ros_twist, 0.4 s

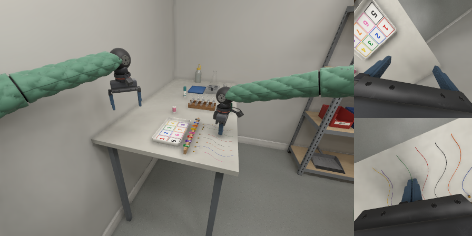R 730 -524 22, -2 -1 -100, -69 72 0, 1. L 877 -69 193, 0 0 -100, 0 100 0, 110. Camera 148 -38 489, 82 -32 -47, -37 -93 0

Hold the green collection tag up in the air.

right_twist: {linear: {x: -0.004, y: -0.007, z: -0.020}, angular: {x: 0.02, y: -0.03, z: -0.03}}
right_gripper: {position: 0.012}
left_twist: {linear: {x: 0.000, y: -0.001, z: 0.000}, angular: {x: 0.00, y: 0.00, z: 0.00}}
left_gripper: {position: 0.110}
